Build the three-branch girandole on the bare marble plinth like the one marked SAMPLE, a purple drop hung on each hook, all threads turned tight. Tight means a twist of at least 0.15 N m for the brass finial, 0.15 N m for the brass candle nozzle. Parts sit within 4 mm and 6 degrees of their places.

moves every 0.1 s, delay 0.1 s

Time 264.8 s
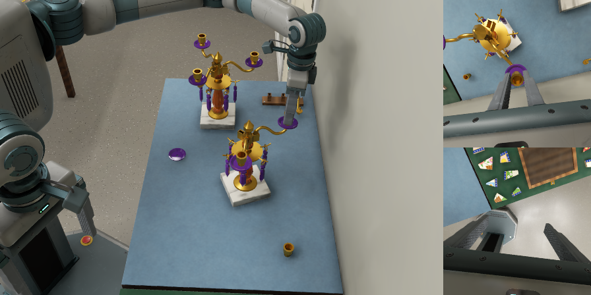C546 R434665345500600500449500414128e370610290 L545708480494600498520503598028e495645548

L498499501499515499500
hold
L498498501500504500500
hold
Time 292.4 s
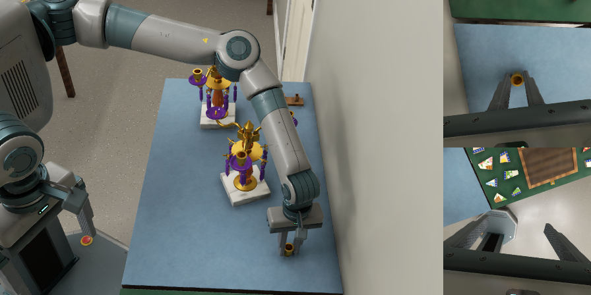C546 R434665344500600500449500414128e370610290 L544766412500600500401500487028e508653476

L498468507500496500500e504476509
L496455515500489500500e506466520
Re502501500 L493445525500480501500e506458533
L490438534499471501500e504452544
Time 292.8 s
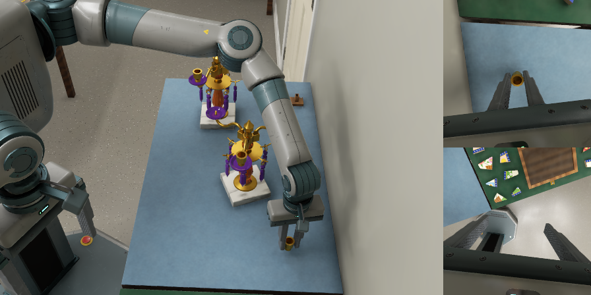C546 R434665344500600500449500414128e370610290 L544758414500600500401500483028e509646479

L487434540499464502500e502457552
L485433544500459502500e498463558
L483433546500456502500e494465559
L482433546500453502500e490463557
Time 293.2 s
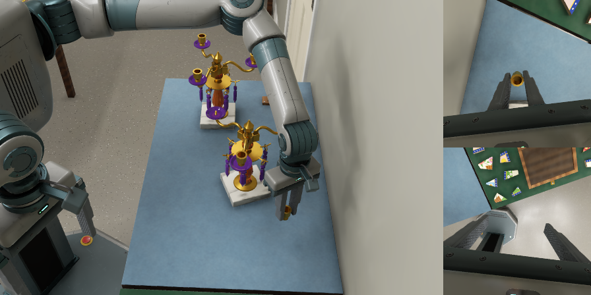C546 R434665344500600500449500414128e370610290 L540738426500600499414499449028e510630496

L479434545499452502500e486462556
L475435544499450502500e482463556
L470436542499449502500e480471555
L465438542499449502500e478482557
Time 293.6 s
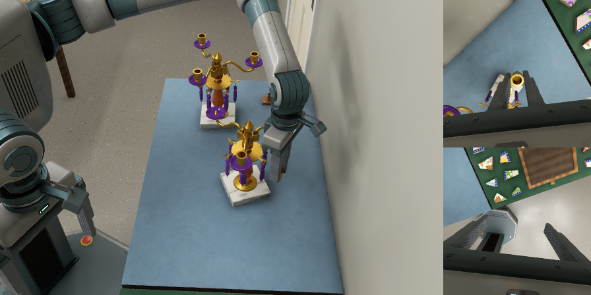C546 R434665344500600500449500414128e370610290 L535716440500600497452497412028e506618517

L460443543499449502500
L455449545499449501500
L451457549499450501500
L448465552499451501500e465499559
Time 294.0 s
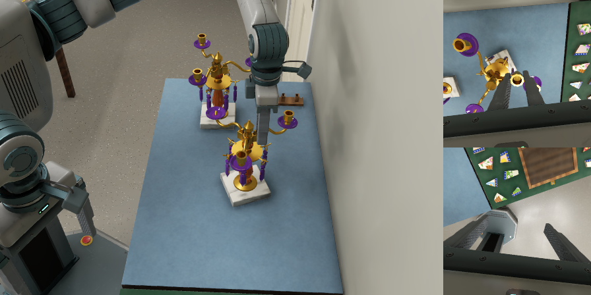C546 R434665344500600500449500414128e370610290 L523697454501600495508495400028e498612537

L447476556499453501500e462509561
L448487559499455501500e459520561
L453500560499458501500e458536560
L461513558500463501500e460546553
